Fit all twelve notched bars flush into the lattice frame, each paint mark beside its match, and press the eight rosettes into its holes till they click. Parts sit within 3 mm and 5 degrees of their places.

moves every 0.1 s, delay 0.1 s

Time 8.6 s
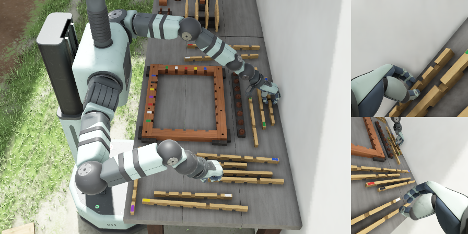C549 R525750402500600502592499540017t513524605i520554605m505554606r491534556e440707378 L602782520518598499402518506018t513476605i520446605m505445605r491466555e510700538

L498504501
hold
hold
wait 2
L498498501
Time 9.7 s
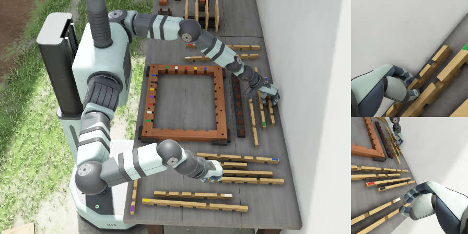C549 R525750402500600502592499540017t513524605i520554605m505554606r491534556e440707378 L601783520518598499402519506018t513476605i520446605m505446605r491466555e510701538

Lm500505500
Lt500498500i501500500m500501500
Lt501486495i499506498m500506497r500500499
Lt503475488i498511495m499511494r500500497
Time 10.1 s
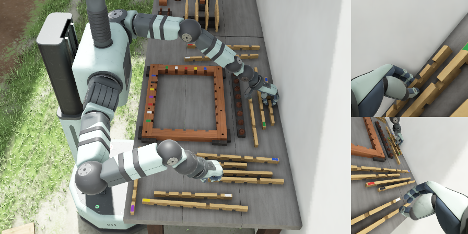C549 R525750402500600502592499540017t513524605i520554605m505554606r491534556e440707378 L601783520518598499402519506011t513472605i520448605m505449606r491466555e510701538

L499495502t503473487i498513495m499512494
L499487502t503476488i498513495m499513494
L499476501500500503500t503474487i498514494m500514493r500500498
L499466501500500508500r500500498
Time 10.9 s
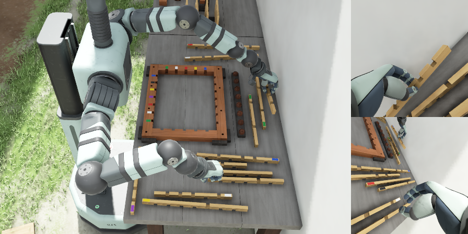C549 R526750402500600502592499540017t513524605i520554605m505554606r491534556e440707378 L595767523504600499400504494007t513469604i520450605m506450605r491466550e507687539

L446497527498472501500t502482492i499510496r500499498e483465503
L445500527498471500500t502483493i499509497m499509496
L445500527498471499500r500499499
L446500527498471499500t502482493r500499499
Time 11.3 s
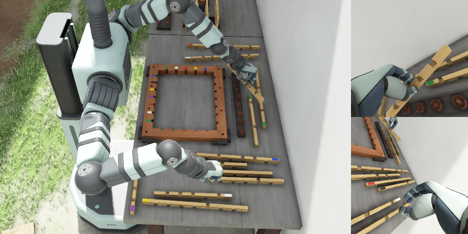C549 R525750402500600502592499540017t513524605i520554605m505554606r491534556e440707378 L572765533503600497411501455007t513469604i520450605m505450605r491465548e499671539

L445500526498471499500
L445500526498471499500
L445500527499471498500
L446500527499471498500
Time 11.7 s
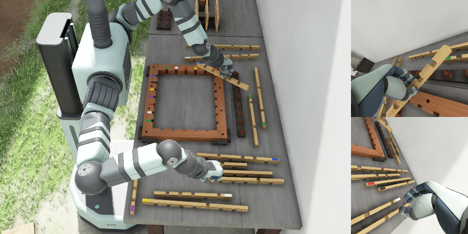C549 R525750402500600502592499540017t513524605i520554605m505554606r491534556e440707378 L550764543507600496437501423007t513470604i520450605m505450605r491464547e493662540

L447500526499471498500
L447501525499472499500
L451501523499475499500
L458500520499478499500
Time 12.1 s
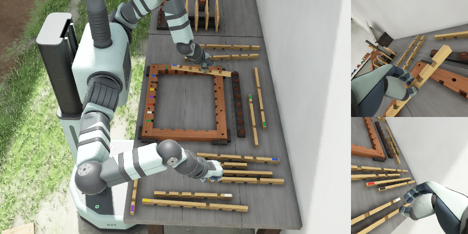C549 R525750402500600502592499540017t513524605i520554605m505554606r491534556e440707378 L528764553511599499472502404007t513470604i520450605m505450605r491464547e489658541

L468500516500483499500
L477500511500487499500
L485500507500492500500
hold
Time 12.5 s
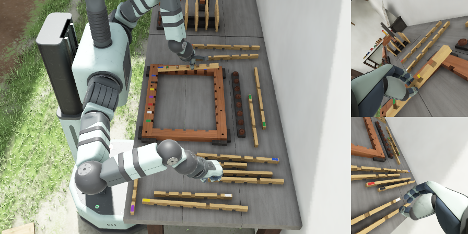C549 R525750402500600502592499540017t513524605i520554605m505554606r491534556e440707378 L516764558513599501495502400007t513470604i520450605m505450605r491464547e488656544

hold
L499500501500500500500
hold
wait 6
L498506497506504497500
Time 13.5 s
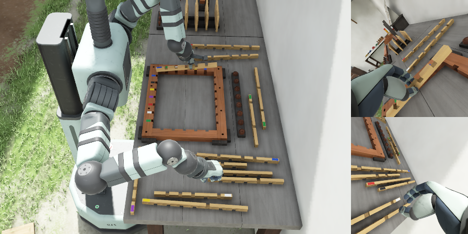C549 R525750402500600502592499540017t513524605i520554605m505554606r491534556e440707378 L515764559512599501496502400007t513470604i520450605m505450605r491464547e488656544

L496511493512507495500e512523468
L496513494510505496500e516526478
L499512498e515519495
L500509502e511512503
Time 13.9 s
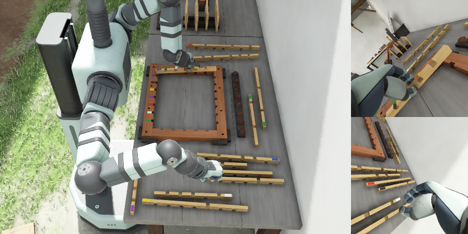C549 R525750402500600502592499540017t513524605i520554605m505554606r491534556e440707378 L514768557517598512490514401007t513470604i520450605m505450605r491464547e492663536

R499498503499500500500 L500505502500498499500e509508505
L499502501500497499500
R499499500 L499501500500496500500
L499500500500496500500
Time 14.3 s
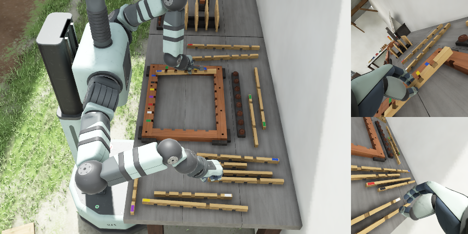C549 R525750403500600502592500540017t513524605i520554605m505554606r491534556e440707378 L514771557518598513493514401007t513470604i520450605m505450605r491464547e496667537

L499500501500496500500
L499500501500496500500
L499500501499496500500
L499500501499495500500
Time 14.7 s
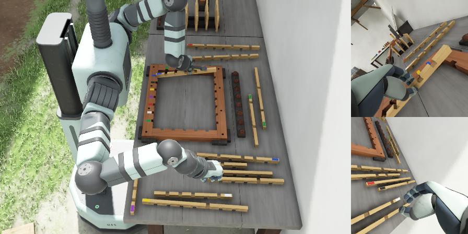C549 R525750402500600502592499540017t513524605i520554605m505554606r491534556e440707378 L514771557517598514498514401007t513470604i520450605m505450605r491464547e496667537

L500500500500495500500
L499500500500496500500
L499500501500497500500
L499500501
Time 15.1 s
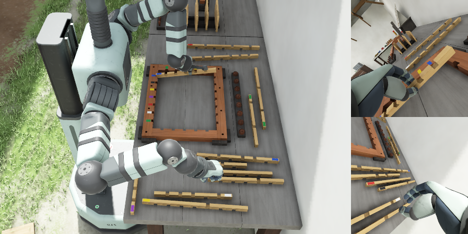C549 R525750402500600502592499540017t513524605i520554605m505554606r491534556e440707378 L514771557516598515505514401007t512470604i520451605m505450605r491464547e497668538

hold
Lt504483493i499507497m499508496
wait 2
L499502503498503502500t504481493i498508497m500509496
L499505505496505504500t504479491i498509496m500511495
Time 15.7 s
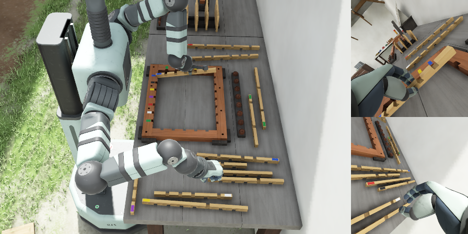C549 R525750402500600502592499540017t513524605i520554605m505554606r491534556e440707378 L514771557515598515506514401007t512470604i520451604m505449605r491464547e497668538

L501508505496505507500t504478491i498510496
L501510503498504509500t504479491
L502509501500502508500
L501507501500501507500
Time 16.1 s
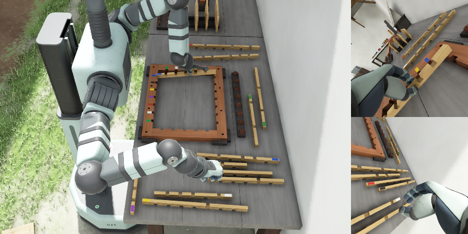C549 R525750402500600502592499540017t513524605i520554605m505554606r491534556e440707378 L514775558507599510498510400007t513469604i519450604m506450605r491464547e499668542

L500504501500500505500
L499503501500500503500
L499502500
L499502499500501501500
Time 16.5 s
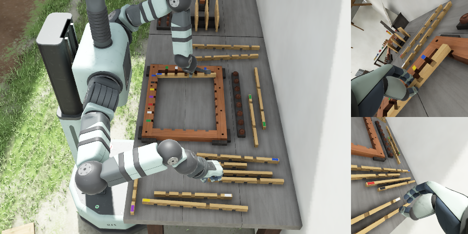C549 R525750402500600502592499540017t513524605i520554605m505554606r491534556e440707378 L515777558499600510497510401007t513470604i519450604m506450605r491464547e500671541

L499501499500502501500t502480492i499509497m498509496
L499501499500502501500
L499501499
L499501498500501500500
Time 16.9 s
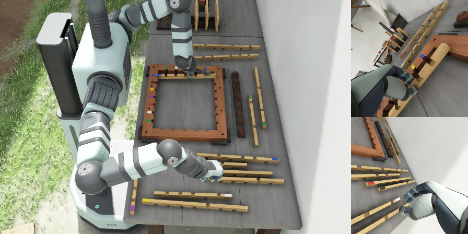C549 R525750402500600502592499540017t513524605i520554605m505554606r491534556e440707378 L515778557498599510494510401007t513469604i520450605m505450605r491464547e500671541

L499500498500502500500
L499501498t502482493m500509496
L500501500499499500500t502484494
L500501503499497499500
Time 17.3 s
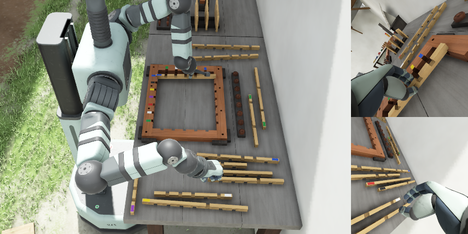C549 R525750403500600502592499540017t513524605i520554605m505554606r491534556e440707378 L515778557498599510493510401007t513469604i520449605m504450605r491464547e500672540

L500501503t502485494i498509497m500508496
hold
Lt502485494i499507497m500507497
hold
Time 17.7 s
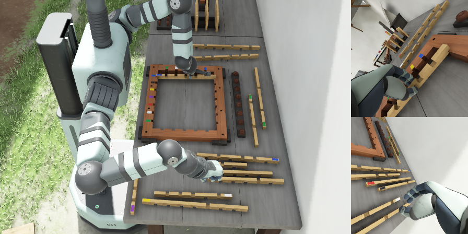C549 R525750402500600502592499540017t513524605i520554605m505554606r491534556e440707378 L515779557499600510495510401007t513470604i519450605m505450605r491464547e501672541

Lt502484494
Lt502482493i499508497m500508496
L499500501t502480492i498509497m500509496
L499502501
L500504501500500499500
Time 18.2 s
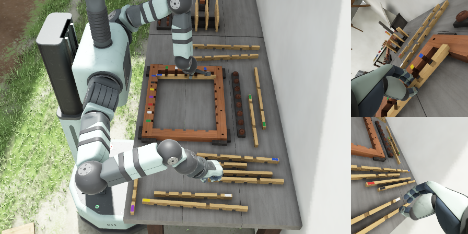C549 R525750402500600502592499540017t513524605i520554605m505554606r491534556e440707378 L515779557499600510495509401007t513470604i520450604m505450605r491464547e501672541

L500505501
L500505501
L500504501t502482492m499508496
L499504501
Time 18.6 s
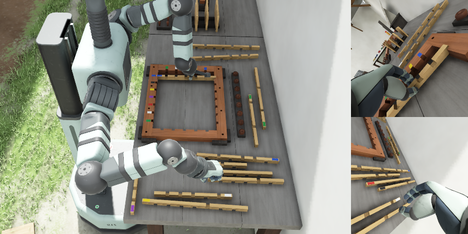C549 R525750402500600502592499540017t513524605i520554605m505554606r491534556e440707378 L515781557499600510495510401007t513470604i519450605m506450605r491464547e501674540

hold
Lt503480492m499509496
Lt503477490i499511496m499511495
Lt503476489i498512495
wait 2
Lt502488496i500506498m500506498
Lt501500500i501500500m500501500
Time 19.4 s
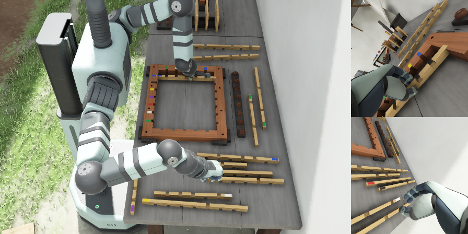C549 R525750402500600502592499540017t513524605i520554605m505554606r491534556e440707378 L515781557500600510495510401007t512470604i519450605m505450605r491464547e502674540

Lt500501500i501499500m500499500
Li500499500
Lt500500499i500499500m500499500
L499500501t500501500i500499500m500499500
Lt500502500i500498500m500497500
Lm500498500
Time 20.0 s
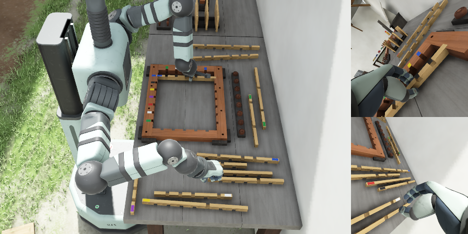C549 R525750402500600502592500540017t513524605i520554605m505554606r491534556e440707378 L515782557499600510495510401011t513472604i520448605m505448605r491464547e502675540

L499496501i500499500m500499500
L499490501t500502500r500501504
L499482501t500502500
L499475501i500499500m501499500r500501504
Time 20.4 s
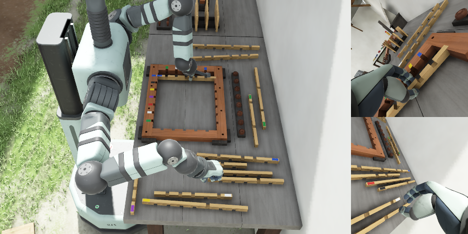C549 R525750402500600502592499540017t513524605i520554605m505554606r491534556e440707378 L515780557499600510495510401015t512474604i520447605m505446605r491464548e501673540

L499473501r500501505
L499474501
L499481501
R499499501 L499491501
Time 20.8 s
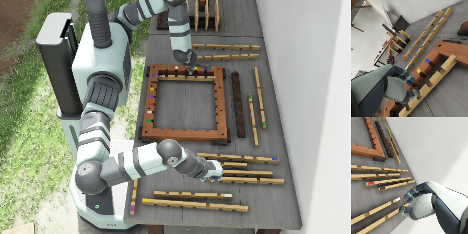C549 R525750402500600502592499540017t513524605i520554605m505554606r491534556e440707378 L515769557500600510495510401017t512475604i520446605m505446605r492466554e496664543

Lr500500501
hold
hold
B497500500
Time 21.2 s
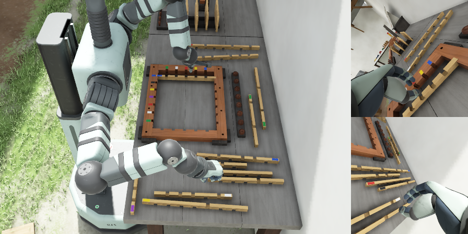C549 R525750402500600502592500540017t513524605i520554605m505554606r491534556e440707378 L515767558499600510495510401017t512475604i520446605m506446605r492466555e494662543

B487500500
B473500500
B459500500
L495497501 B448501500
